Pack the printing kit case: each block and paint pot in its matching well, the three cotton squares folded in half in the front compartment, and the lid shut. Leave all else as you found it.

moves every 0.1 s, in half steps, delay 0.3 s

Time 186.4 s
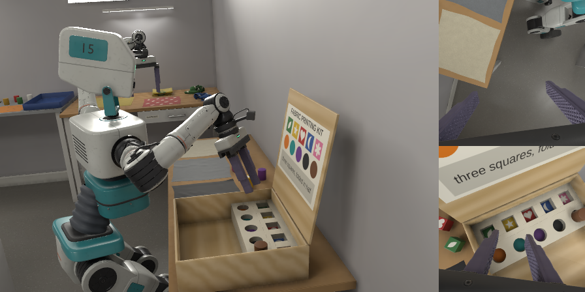C519 R518623507535592482454500411050e450587462 L405587706499600500417500444128e341554688

R506500545504512504500e519446530
R505500547502512502500e505424535
R508506557502512502500e505414549
R513516572504510502500e518420562
R518526576504508502500e529440567
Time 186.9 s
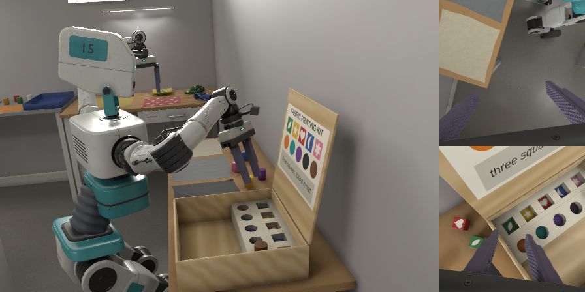C519 R519624522528594480442500419050e465580471 L405587706499600500417500444128e341554688

R521538570504508502500
R520552556504508500500
R520564542504508500500
R518572522
R514572503502502500500
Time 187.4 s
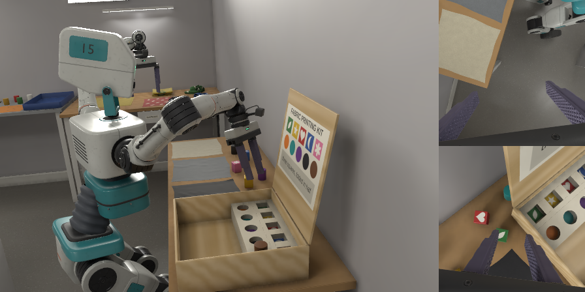C519 R523631541524595478434500425050e471561488 L405587706500600500417500444128e341554688

R509564495
R505554492
R503542492
R503530492
R501516494
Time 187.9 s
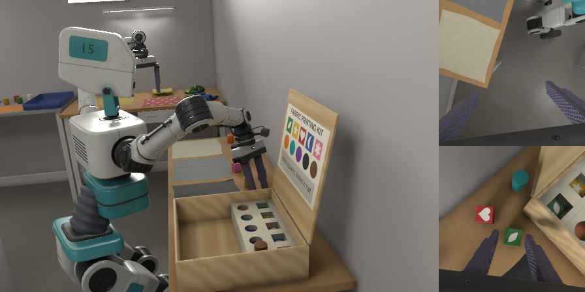C519 R527649545522595479431500428050e479562495 L405587706500600500417500444128e341554688

hold
R500500500
R500500500500500500494
hold
hold
R500500500500500500494
